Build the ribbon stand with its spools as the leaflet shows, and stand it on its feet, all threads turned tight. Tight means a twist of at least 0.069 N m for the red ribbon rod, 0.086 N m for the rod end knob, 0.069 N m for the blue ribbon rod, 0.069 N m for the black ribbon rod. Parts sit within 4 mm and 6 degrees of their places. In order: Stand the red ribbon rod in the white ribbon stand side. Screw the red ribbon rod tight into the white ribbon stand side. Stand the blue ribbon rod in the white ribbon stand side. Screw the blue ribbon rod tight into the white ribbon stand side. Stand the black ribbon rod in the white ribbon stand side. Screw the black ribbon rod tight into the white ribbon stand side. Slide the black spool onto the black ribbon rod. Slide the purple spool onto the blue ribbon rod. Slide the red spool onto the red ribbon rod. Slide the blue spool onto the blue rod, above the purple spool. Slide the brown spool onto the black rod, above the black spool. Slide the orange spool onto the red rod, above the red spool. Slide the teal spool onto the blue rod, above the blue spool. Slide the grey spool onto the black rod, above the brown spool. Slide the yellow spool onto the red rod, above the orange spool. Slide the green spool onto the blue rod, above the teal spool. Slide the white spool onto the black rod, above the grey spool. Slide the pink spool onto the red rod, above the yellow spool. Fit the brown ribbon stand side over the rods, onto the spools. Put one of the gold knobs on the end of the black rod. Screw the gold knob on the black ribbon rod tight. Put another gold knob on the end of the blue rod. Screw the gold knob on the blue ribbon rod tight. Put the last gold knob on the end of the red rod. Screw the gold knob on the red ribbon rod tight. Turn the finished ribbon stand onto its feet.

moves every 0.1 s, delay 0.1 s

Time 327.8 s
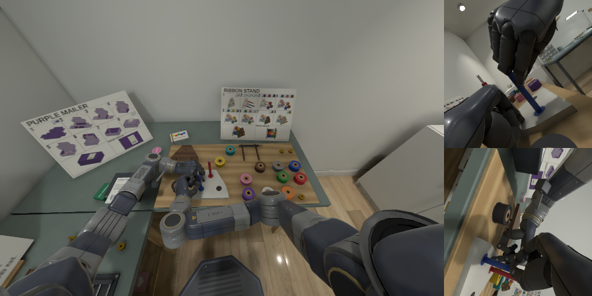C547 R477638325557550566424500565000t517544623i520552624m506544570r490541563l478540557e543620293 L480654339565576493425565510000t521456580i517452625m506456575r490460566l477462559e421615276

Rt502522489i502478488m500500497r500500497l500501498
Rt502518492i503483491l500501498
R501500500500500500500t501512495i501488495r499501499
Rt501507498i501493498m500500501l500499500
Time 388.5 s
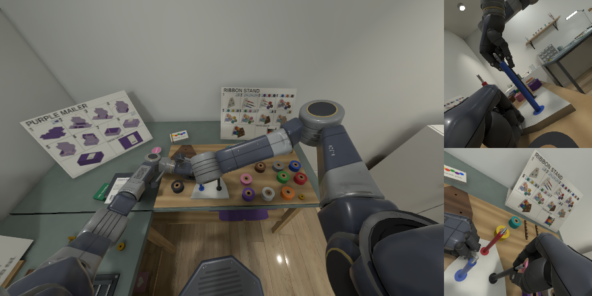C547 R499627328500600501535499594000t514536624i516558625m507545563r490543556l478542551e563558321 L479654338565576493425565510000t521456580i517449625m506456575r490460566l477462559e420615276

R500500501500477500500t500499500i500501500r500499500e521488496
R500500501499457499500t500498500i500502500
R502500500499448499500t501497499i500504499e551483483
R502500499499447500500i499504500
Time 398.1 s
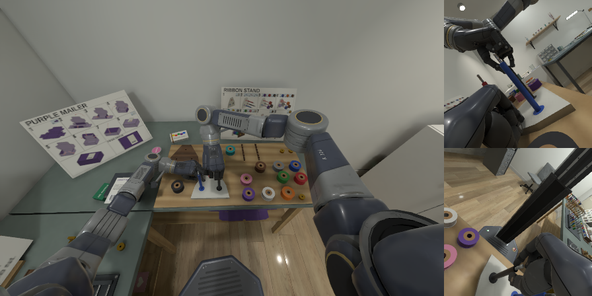C548 R499627328501600500516500401003t515534624i516560625m507544574r490541566l478539559e557565321 L479654338565576493425565510000t521456580i517449625m506456575r490460566l477462559e420615275

Rt500502500i500501500 Li501505498
R501500500500501500500t501504498i501495498m500500499
R501500500500501500500t501509497i501489496m500500497r500500497l501500498
Rt501513495i502485495 Li501506498
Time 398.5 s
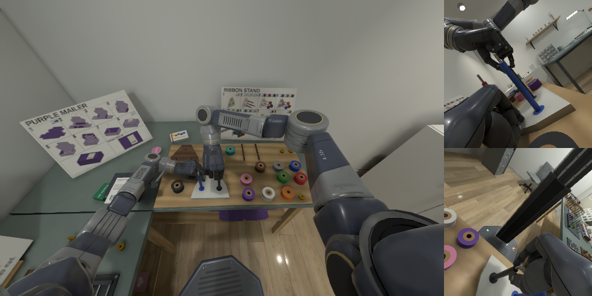C548 R499627328501600500515500401001t515535624i516559625m507544574r490541566l478539559e557565321 L479654338565576493425565510000t521456580i517449625m506456575r490460566l477462559e420615275

R501500500500505500500m500500497r500500497l501500497
R501500500500521500500m500500497r500500497
R501500500500536501500m500500497l501500498e531505496
R501500500501543501500t502513496m500500497r500500497l500500498
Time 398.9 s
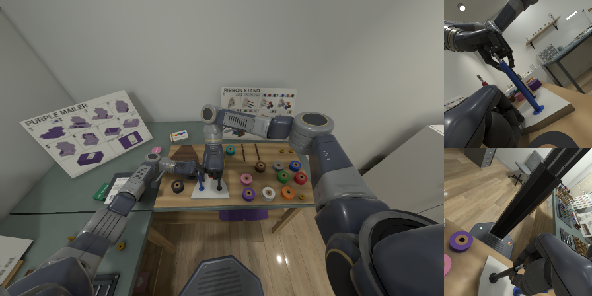C548 R499627328501600500493500400000t514536624i516557625m507544570r490541562l479539556e561566321 L479654338565576493425565510000t521456580i517449625m506456575r490460566l477462559e421615275

R501500500501546500500t503513496m500500497r500500497l500500498e543504489
R500500500500547500500e544500486
R500500500500542501500m500500497r500501497l500501498
R501499500500525501500
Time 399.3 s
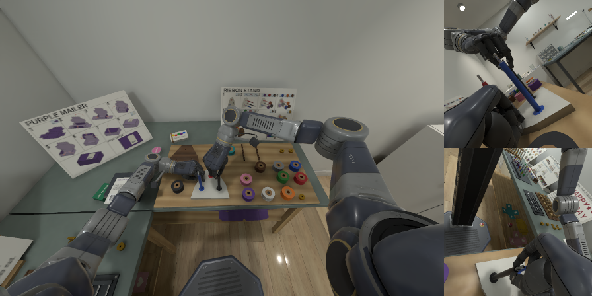C548 R499627328501600501437501422000t513536624i516557625m507544567r490540559l479539554e579567316 L479654338565576493425565510000t521456580i517449625m506456575r490460566l477462559e420615275

Rt506514496m500500497l500501498 Li501506497
R500500501
Rm500501498r499501499l500501499
Rt504510497i501491497
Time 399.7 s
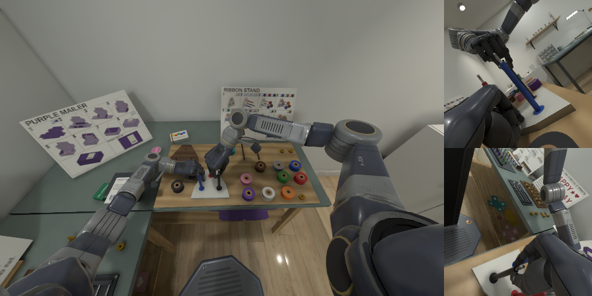C548 R499627328501600500422501438000t513536624i516557625m507544564r490542557l478541552e585567314 L479654338565576493425565510000t521456580i517449625m506456575r490460566l477462559e420615275

Rt501503499i500497499m500500501r500501500
R500500500500495500500t500499500i500501500r501499501l500499501
R500500500500478500500t500497500i500502500e479501509
R500500501500460500500t500497500i500503500
R500500500500452500500e455496515
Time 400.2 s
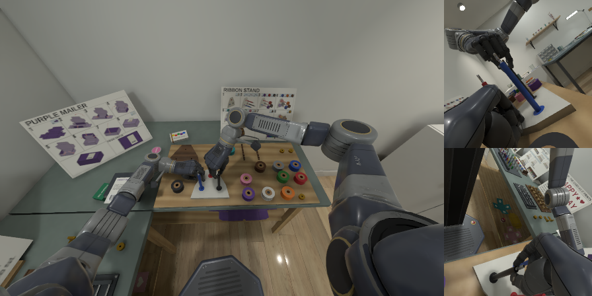C547 R499627328501600500432501427003t512534624i516559625m507544564r491541557l478541552e581568315 L479654338565576493425565510000t521456580i517450625m506456575r490460566l477462559e420615276

R500500499500451499500
R500500500500451499500e453493509
R500500500499456499500t502499500m500499505r499500503l501499502
R500499500500474499500i499501500m499500504r499499504l501498503
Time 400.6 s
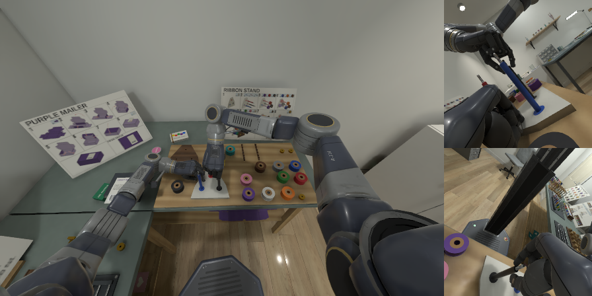C548 R499627328500600501499501400006t512532624i516561625m507544564r491541557l478540552e562566321 L479654338565576493425565510000t521456580i517450625m506456575r490460566l477462559e420615275

Rm499500503l501499505
R501500500500499500500t501499500m500500502r500501504 Li501505498
Ri500501500m500500502r500501504l500500503
Rm500500502
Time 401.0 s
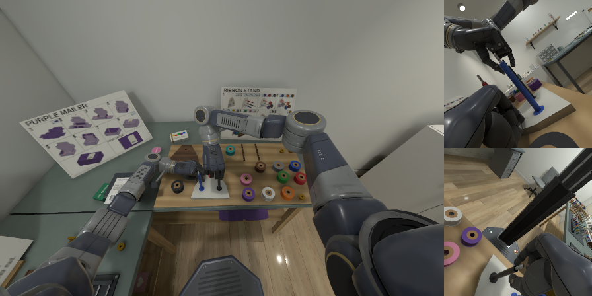C548 R499627328500600500522500402007t514531624i515562625m506544568r490540561l479539556e556566321 L479654338565576493425565510000t521456580i517450625m506456575r490460566l477462559e420615275

Rt501504500i501495500m500500505r500499503l500500502
hold
R501501499
R501501499500501500500t500503501i499500500
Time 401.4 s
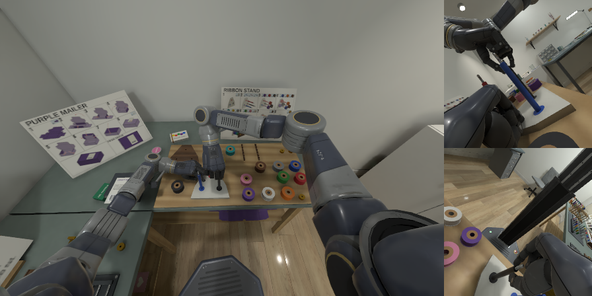C548 R499627328500600500522500402003t515533624i516560626m507543573r490540566l479539559e556566321 L479654338565576493425565510000t521456580i517449625m506456575r490460566l477462559e420615275

Rt500499500i500498499
R501500500500501500500t501505499i501493498m500500499r500500499l500500499
R501500500500501500500t501510496i502487496m500500497r500500497l501500497
R500500500500501500500t502514495i503485495 Li500505498
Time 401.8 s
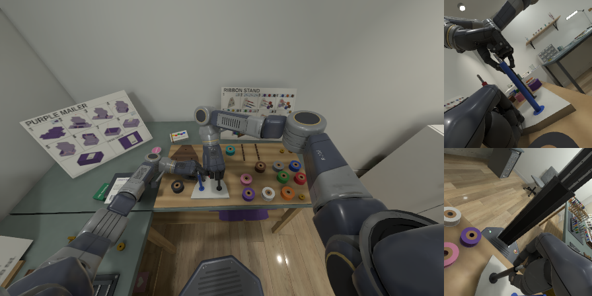C548 R499627328501600500520500402002t515534624i516559625m507544574r490540566l479539559e556566321 L479654338565576493425565510000t521456580i517449625m506456575r490460566l477462559e420615275

R500500500500506500500m500500497r500500497l501501497e503498500
R500500500500522500500t501514495i502486495m500500497r500500497l501501497
R501500501501539500500m500500497r500500497e533504496
R501500500500548501500m500500497r500500497l500500498
